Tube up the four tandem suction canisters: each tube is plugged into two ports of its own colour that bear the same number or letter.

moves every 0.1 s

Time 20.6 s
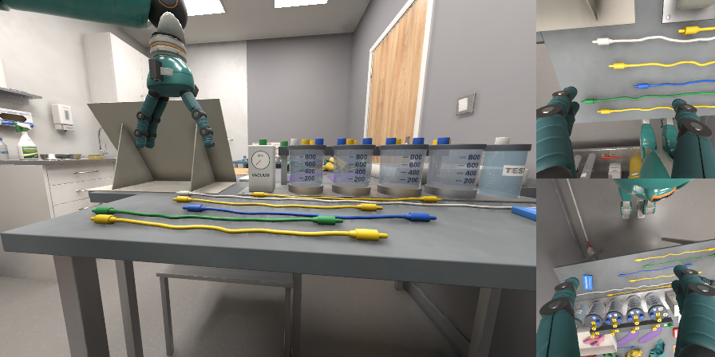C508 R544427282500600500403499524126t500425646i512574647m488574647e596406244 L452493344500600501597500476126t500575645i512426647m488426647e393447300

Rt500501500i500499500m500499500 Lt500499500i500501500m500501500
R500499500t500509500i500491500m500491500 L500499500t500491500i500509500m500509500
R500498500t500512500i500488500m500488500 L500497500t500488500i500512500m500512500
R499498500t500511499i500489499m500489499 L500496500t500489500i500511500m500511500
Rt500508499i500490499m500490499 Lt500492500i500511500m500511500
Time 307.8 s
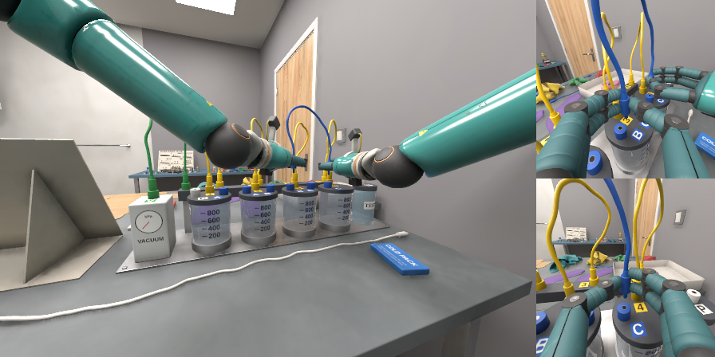C508 R546507385486504599599493514007t500488644i512511646m488512646e585470269 L516505373556514582581512443007t500512644i512487646m488488646e428454301

R499505499500500499500e497500501
R499509499e496502502
R499510500500500499500
R500512500
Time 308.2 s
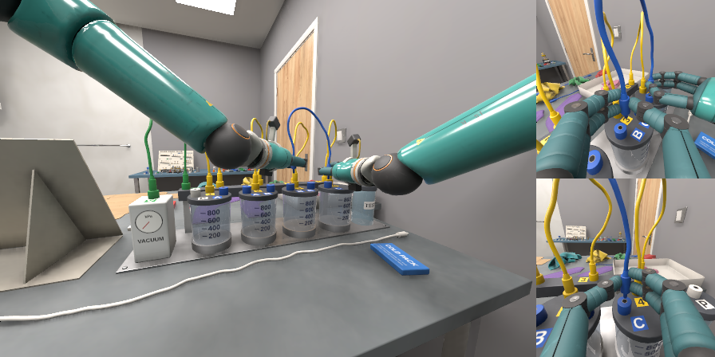C508 R545511385487505599599492514007t500488644i512511646m488512646e583471270 L516505373556514582581512443007t500512644i512488646m488488646e428454301

R500510500
R499509500
R500509500
R500511500
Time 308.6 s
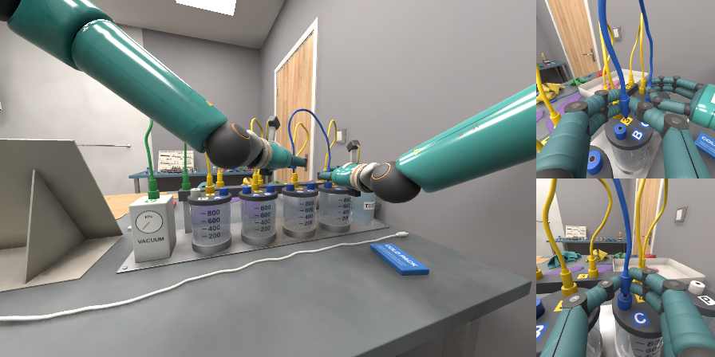C508 R545514386487503599599492514007t500488644i512511646m488512646e583474270 L516505373556514582581512443007t500512644i512488646m488488646e428454301

hold
hold
hold
hold
R500510499
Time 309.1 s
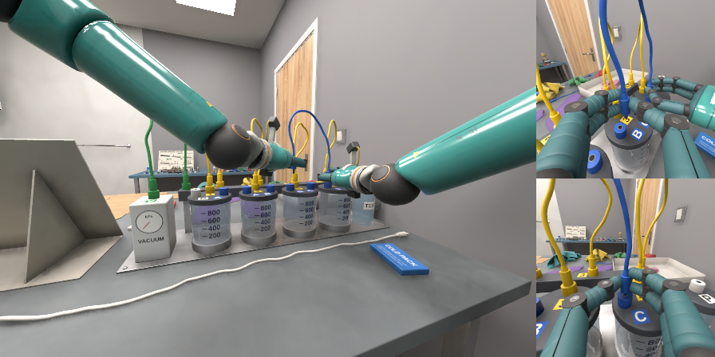C508 R545514386487503599599492513007t500488644i512511646m488512646e583475270 L516505373556514582581512443007t500512644i512488646m488488646e428454301

R500513499t500531480i500474486m500474486
R500517500t500532479i500473485m500473485
R500521500
R500524499t500532479
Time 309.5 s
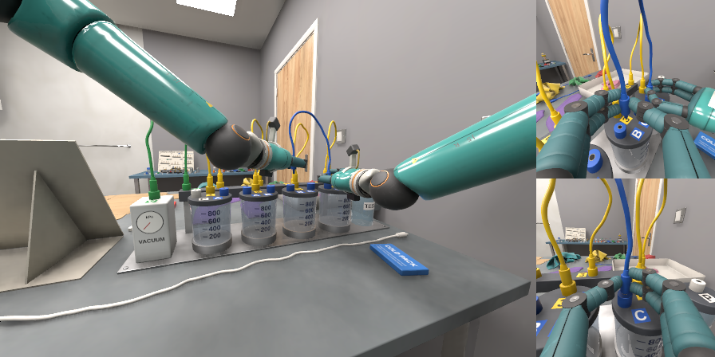C508 R545516386487502599599492513006t500488644i512511646m488512646e582477271 L516505373556514582581512443007t500512644i512488646m488488646e428454302

R500526499
hold
hold
R500517500
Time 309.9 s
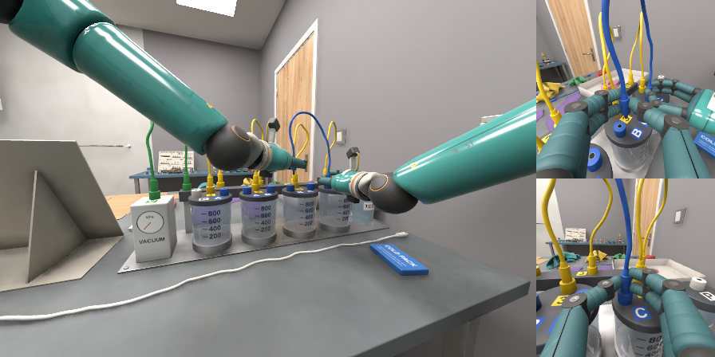C508 R545516386487501599599491513006t500488644i512511646m488512646e582478271 L516506373556514582581512443007t500512644i512488646m488488646e428454302

R500511500
R501507500
R501504500
R500504500
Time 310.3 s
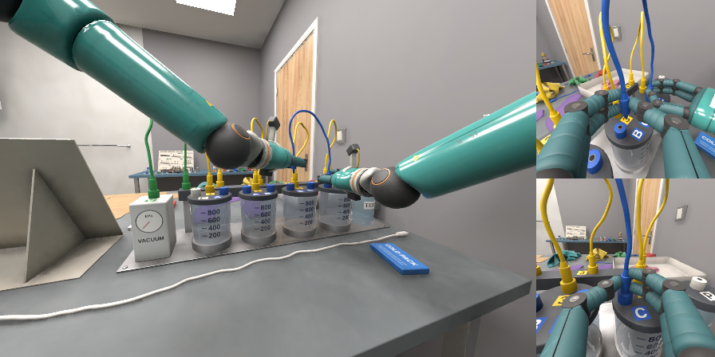C508 R545516385487503599599492514006t500488644i512511646m488512646e583476270 L516505373556514582581512443007t500512644i512488646m488488646e428454302

R500504500
hold
hold
hold
hold
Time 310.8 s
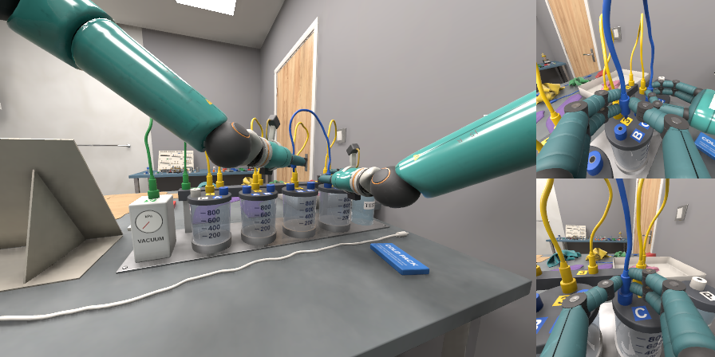C508 R545516385487504599599492514006t500488644i512511646m488512646e583475270 L516505373556514582581512443007t500512644i512488646m488488646e428453301

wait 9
Rt500531480i500474486m500474486
Rt500520489i500485492m500484492
Rt500500498i500502498m500501498
Rt500488501i500512500m500511500
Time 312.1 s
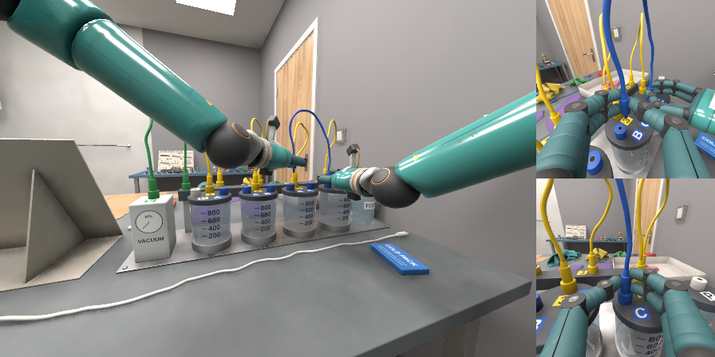C508 R545516385487504599599492514010t500486644i512513645m488514645e583476270 L516505373556514582581512443007t500512644i512488646m488488646e428453301

Rt500487502i500513501m500512501
Rt500487502i500512501m500511501
Rt500495501i500504501m500504501
Rt500499500
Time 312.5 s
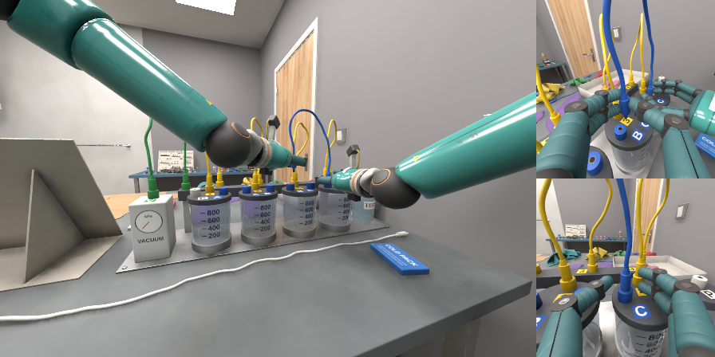C508 R545516385487504599599492514034t500474646i512525647m488524647e583476270 L516505373556514582581512443007t500512644i512488646m488488646e428453301

R500501499t500501500
R501500496i500499500
R502499492t500501500 L501502500
R503497486 L502502500
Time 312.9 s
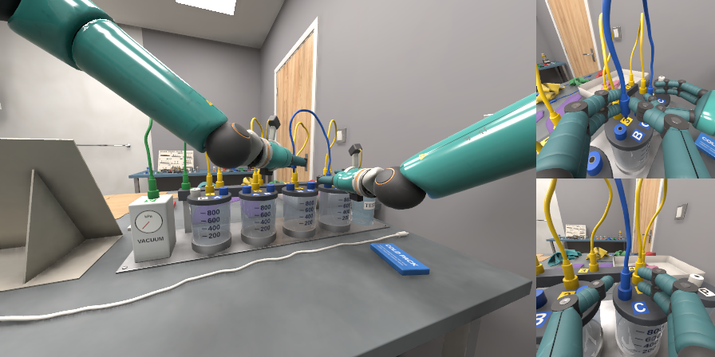C508 R546516382487504599599492514032t500475646i512524647m488524647e584474269 L516505373556514582581512443007t500512644i512488646m488488646e428453301

R507495480 L503503501500499500500
R521490476 L506505501499498500500
R532488477 L513504504499498500500
R528490484 L528497515500498500500
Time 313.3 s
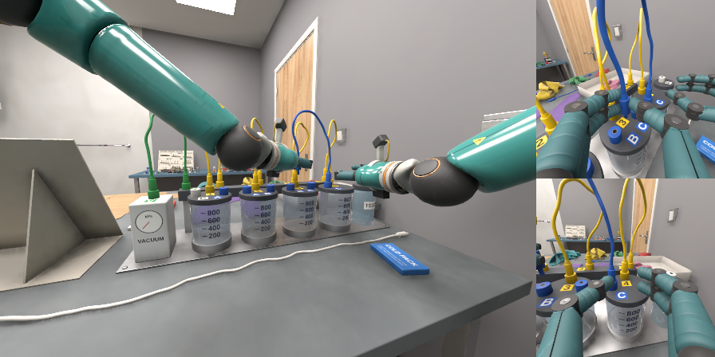C508 R555511373487504599599492513032t500475646i512524647m488524647e595468263 L521506374554514583583511445007t500511644i512488646m488488646e432454302

R519494491 L536494521501499499500
R515497494 L526501515
R513497495 L511509507
R509497496 L503509503
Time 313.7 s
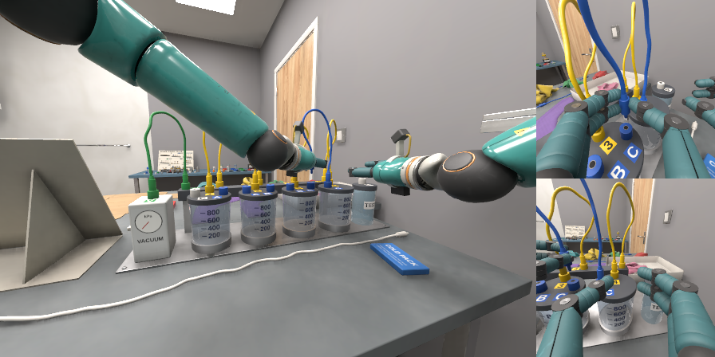C508 R562510370487505599599492514032t500475646i512524647m488524647e601466259 L530507380553513584583511445006t500511644i512488646m488488646e443458303

R505498498 L501506500
L500503500
hold
hold
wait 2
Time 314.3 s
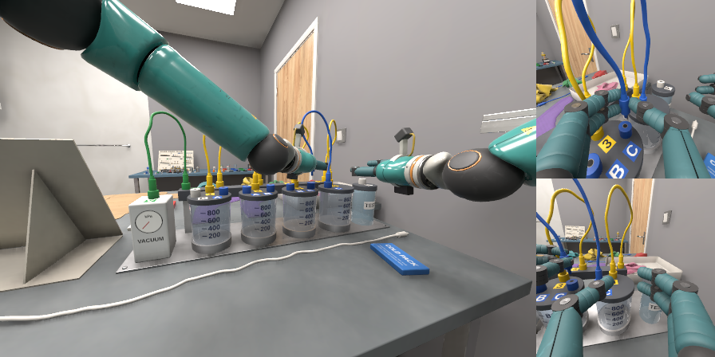C508 R563509370487504599599492514032t500475646i512524647m488524647e602465258 L530508380553513584583511445006t500511644i512488646m488488646e443460303

hold
hold
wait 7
L500503501499500502500
L500506502497500504500
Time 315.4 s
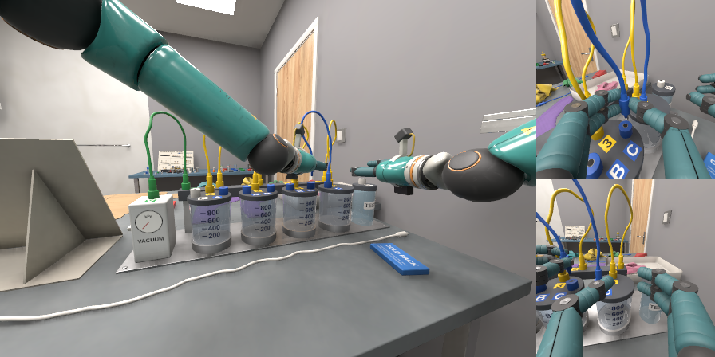C508 R562509370487505599599492514032t500475646i512524647m488524647e602465258 L530508380553514584583512445007t500511644i512488646m488488646e443460303

L500508502496500504500
L500509502496500504500
L501509501
L501508500499500501500
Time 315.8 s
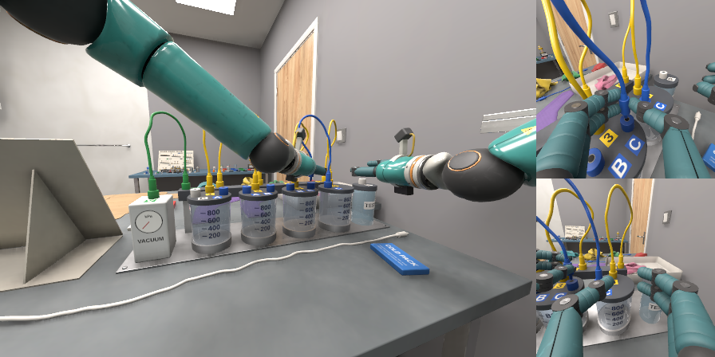C508 R563509370487504599599492514032t500475646i512524647m488524647e602465258 L530512381552521583582513445007t500511644i512488646m488488646e445459303

L500509500
L500507500
L500509500
L500510500
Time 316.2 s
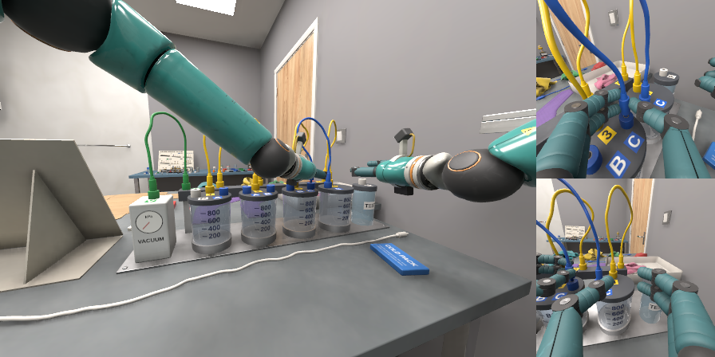C508 R562509370487504599599492514032t500475646i512524647m488524647e602465258 L530514381552521583582513445007t500511644i512487647m488488646e446461303

L500509500
hold
hold
L500510500t500470481i500526486m500525487
L500514500t500469480i500527485m500527486
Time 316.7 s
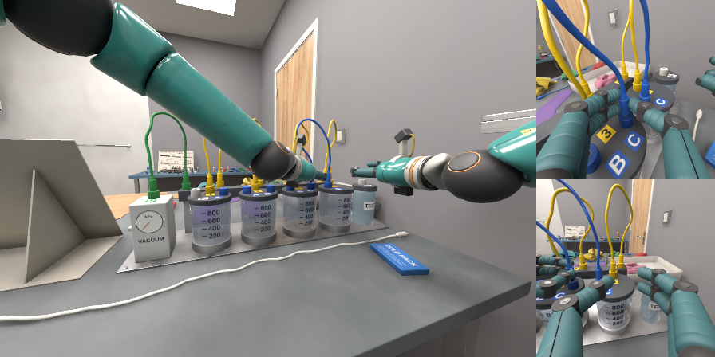C508 R562510370487505599599492514032t500475646i512524647m488524647e602466258 L530515381552520583582513445006t500511644i512487647m488488646e446462303

L500517500
L500521500t500469480
L500522500
L500523500
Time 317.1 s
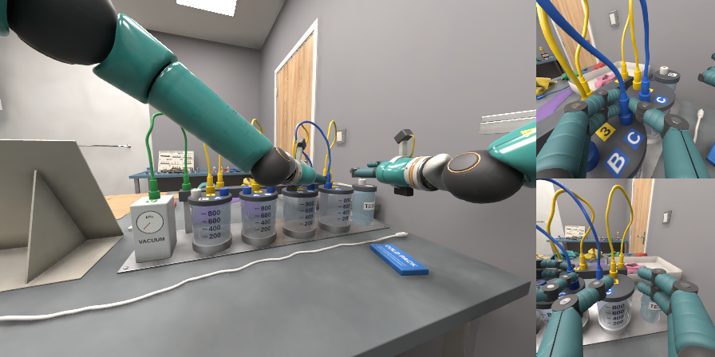C508 R562510370487504599599492514032t500475646i512524647m488524647e602466259 L530517382552519583583514446006t500511644i512487646m488487646e447464304

hold
hold
L500517500
L499512500
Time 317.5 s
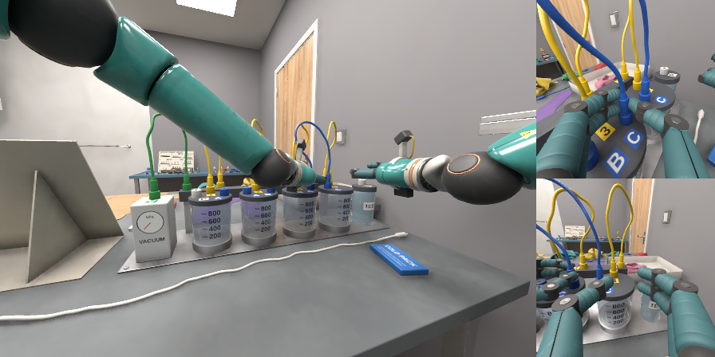C508 R562510370487505599599492514032t500475646i512524647m488524647e602466259 L530517382552518584583514446006t500511643i512487646m488487646e447464304

L500508500
L500505500
L500504501
hold
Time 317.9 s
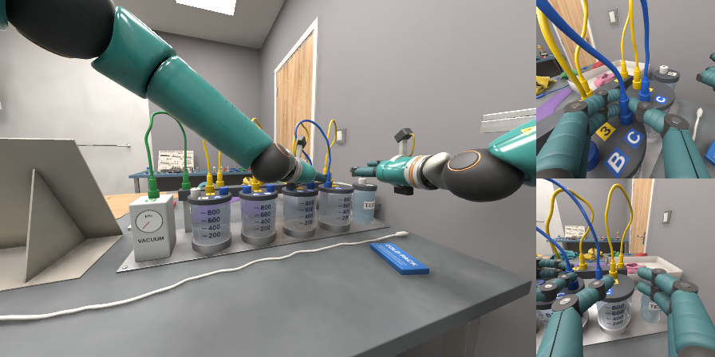C508 R563509370487505599599492514032t500475646i512524647m488524647e602465259 L530516381552521583582513445006t500511643i512487646m488487646e446462303

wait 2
Lm500526486
L500505500t500478487i500519490m500518491
Lt500498498i500502497m500502498
Lt500512502i500491500m500491501
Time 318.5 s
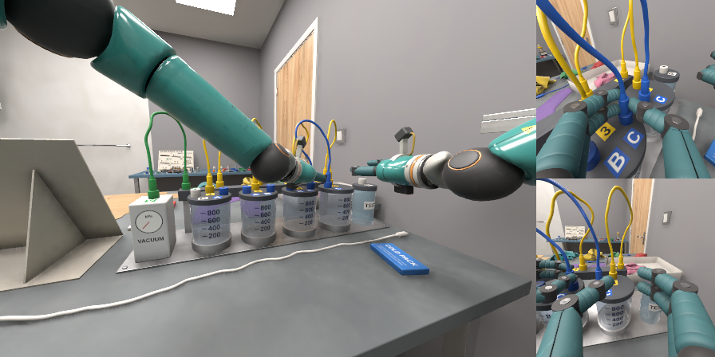C508 R563509370487504599599492514032t500475646i512524647m488524647e602465258 L530516381552521583582513445008t500511643i512487646m488487646e446462303

Lt500514502i500489501m500489501
Lt500515502i500489501m500489501
Lt500506501i500494501m500495501
Lt500501500i500499500m500499500
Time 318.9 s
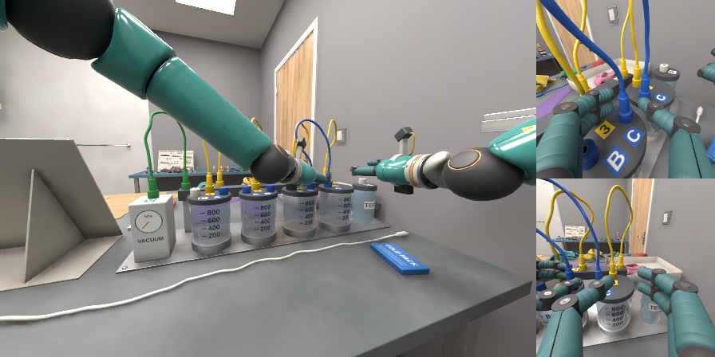C508 R562509370487504599599492514032t500475646i512524647m488524647e602465258 L530517381552521583582513445033t500526645i512475647m488476647e446462303

hold
R500500500 L498501498
R500498499 L496499495t500499500
R499493498501500501500 L493495489
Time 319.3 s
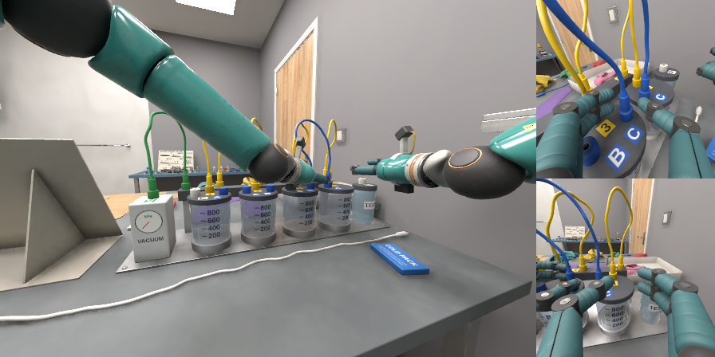C508 R562508370487504599599492514032t500475646i512524647m488524647e602464258 L529517380552521583582513445032t500525645i512476647m488476647e445461303

R499489496502499501500 L490491483
R499483494502499502500 L487478477501500498500
R499478493502499502500 L485464473502501496500
R498477493502498502500 L486456472503503495500
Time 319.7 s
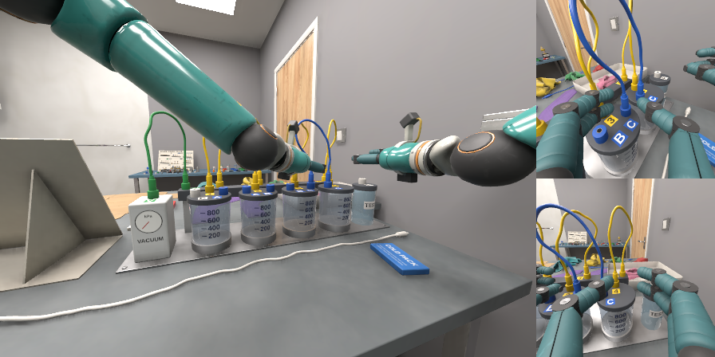C508 R562500367485501599599494515032t500475646i512524647m488524647e604461255 L524506370553518583582512444031t500525645i512476647m488476647e436452301

R498479494502498502500e504488493 L488454473503503495500
R498478494503499502500e503487494 L491458477502503495500
R499477493503499501500 L493465482502502496500
R499485495502499501500 L495478488502501498500
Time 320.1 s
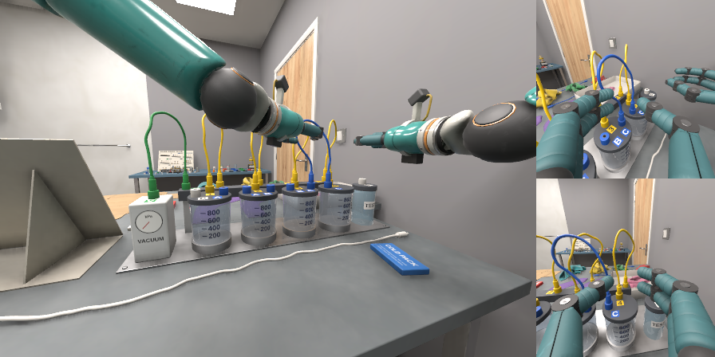C508 R561490364483497599598496517032t500475646i512524647m488524647e607455252 L520488360558511581581508442031t500525645i512476647m488476647e425441297

R499489498 L497485493501501498500
R499496499 L498494497
hold
hold
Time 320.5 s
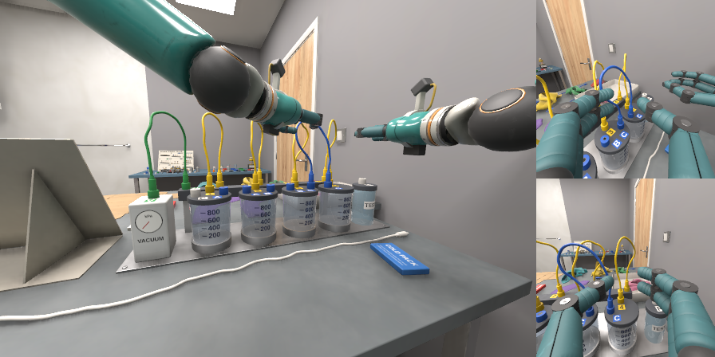C508 R561487363483495598598496517032t500475646i512524647m488524647e607454251 L519483358558509581580507441031t500525645i512476647m488476647e423439295

hold
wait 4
R500502500
B498502500
B496504501
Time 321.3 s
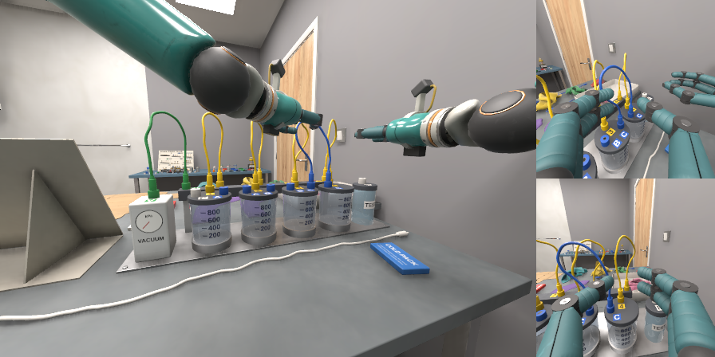C508 R561488363483496598598496517032t500475646i512524647m488524647e607454251 L519484358558510581580507441031t500525645i512476647m488476647e423439295

R499499500 B494506502
B492508502
B490511502
B489513502
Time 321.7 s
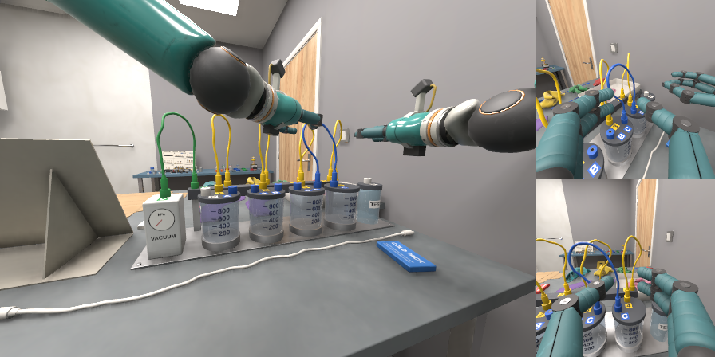C508 R561488364483495598598496517032t500475646i512524647m488524647e608454251 L519484358558510581580507441031t500525645i512476647m488476647e424439296

B487514503
B485516503
B483518503
B481520504
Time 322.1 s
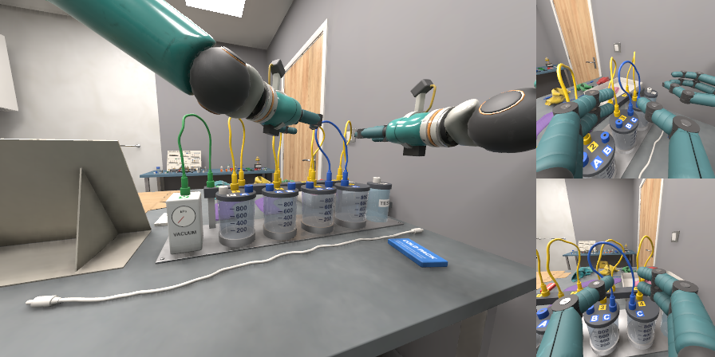C508 R561488364483495598598496517032t500475646i512524647m488524647e608454252 L519484358558510581580507441031t500525645i512476647m488476647e424439296

B480522505
B478523505
B477525505
B475527505
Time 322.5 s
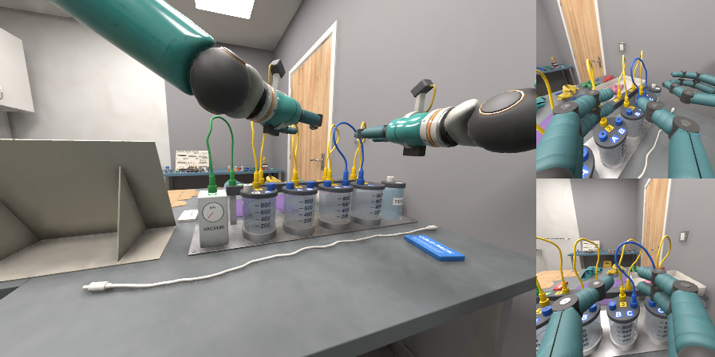C508 R561488364483495598598496517032t500475646i512524647m488524647e609454252 L519484358558510581580507441031t500525645i512476647m488476647e425439296

B473528506
B472529506
B471531506
B470532506
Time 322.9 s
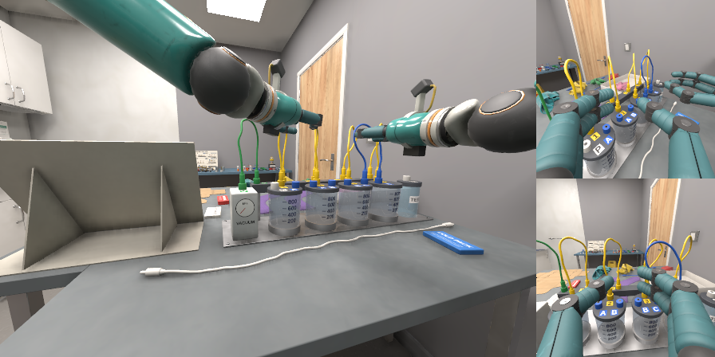C508 R561488364483495598598496517032t500475646i512524647m488524647e609454252 L519484358558509581580507441031t500525645i512476647m488476647e425439297

B469534507
B467535507
B466535507
B466536508
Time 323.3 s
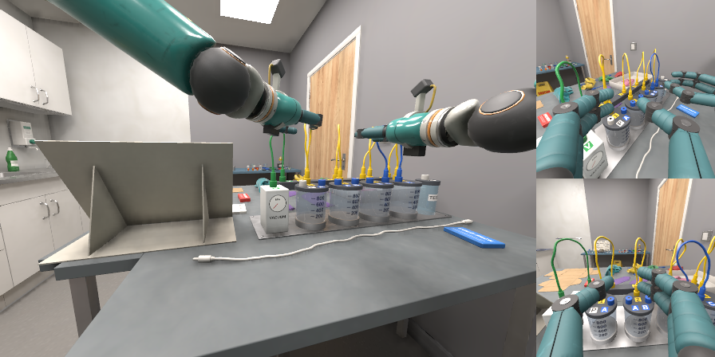C508 R561488364483495598598496517032t500475646i512524647m488524647e610454252 L519484358558509581580507441031t500525645i512476647m488476647e426439297

B465537508
B464538508
B464539507
B463540508
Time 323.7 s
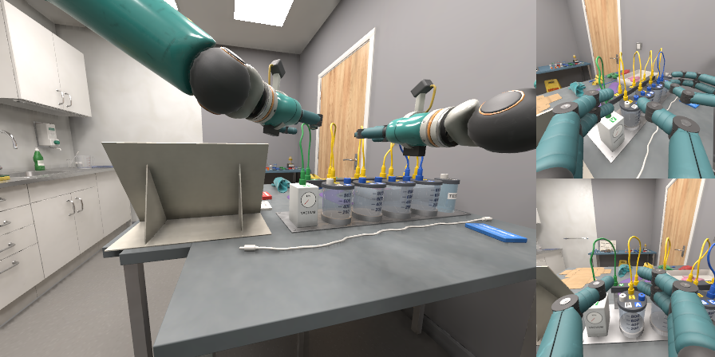C508 R561488364483495598598496517032t500475646i512524647m488524647e610454252 L519484358558509581580507441031t500525645i512476647m488476647e426439297

B463540508
B463539508
B462539508
B462540508
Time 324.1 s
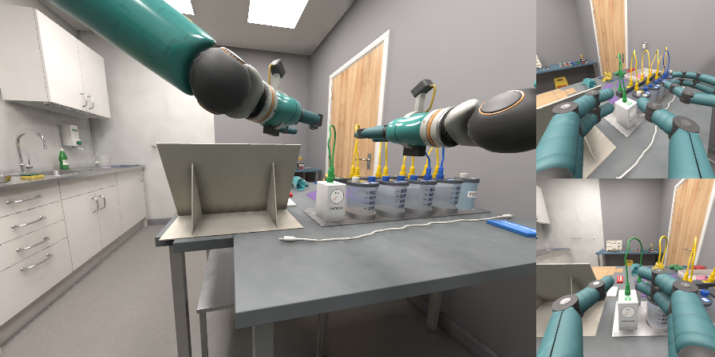C508 R561488364483495598598496517032t500475646i512524647m488524647e610454252 L519484358558510581580507441031t500525645i512476647m488476647e426439297

B463540508
B463540508
B462540508
B463539508
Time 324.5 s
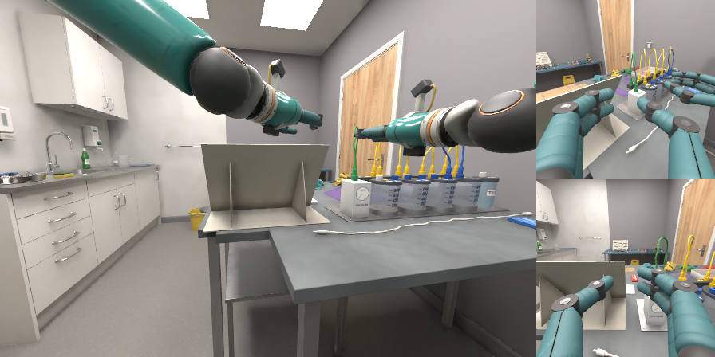C508 R561488364483496598598496517032t500475646i512524647m488524647e610454252 L519484358558510581580507441031t500525645i512476647m488476647e426439297

B464538508
L501500500 B464538508
B464538507
B466537507
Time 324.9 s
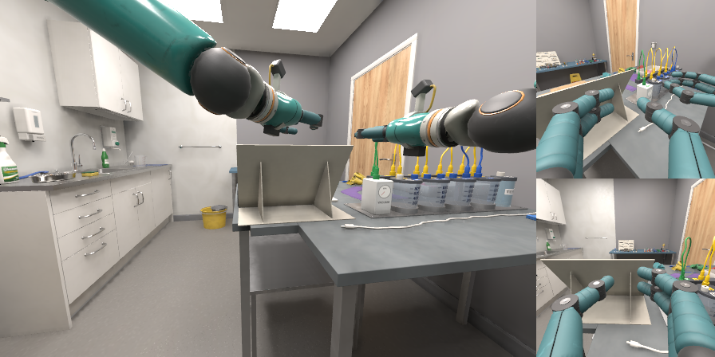C508 R561488364483496598598496517032t500475646i512524647m488524647e610454252 L519484358558510581580507441031t500525645i512476647m488476647e426439297

B467535507
B467534507
B468533507
B469533507
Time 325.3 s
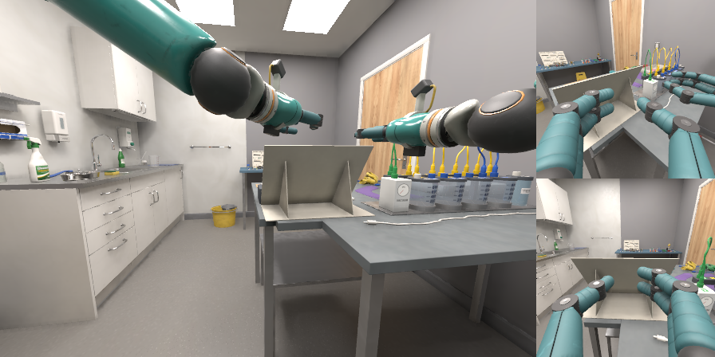C508 R561488364483495598598496517032t500475646i512524647m488524647e609454252 L519484358558509581580507441031t500525645i512476647m488476647e425439297

B471532507
B472530506
B474528505
B475527505
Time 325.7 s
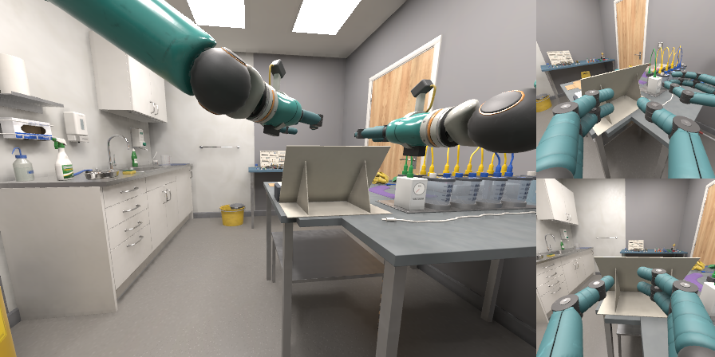C508 R561488364483495598598496517032t500475646i512524647m488524647e609454252 L519484358559509581580507441031t500525645i512476647m488476647e425439297

B476525505
B477524505
B479522505
B481520504
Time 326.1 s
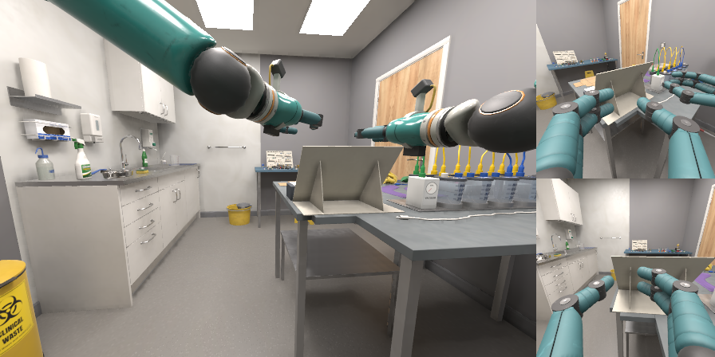C508 R561487364483495598598496517032t500475646i512524647m488524647e609454252 L519484358559509581580507441031t500525645i512476647m488476647e425439296

B483518504
B485516503
B487515503
B489513502
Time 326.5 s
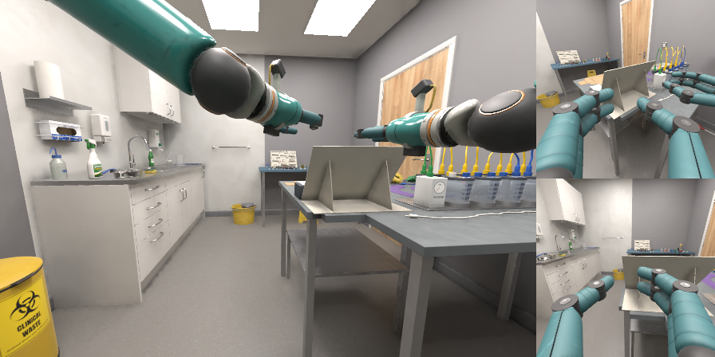C508 R561488364483495598598496517032t500475646i512524647m488524647e608454252 L519484358558509581580507441031t500525645i512476647m488476647e424439296

B490510502
B492508502
B494506502
B496505501
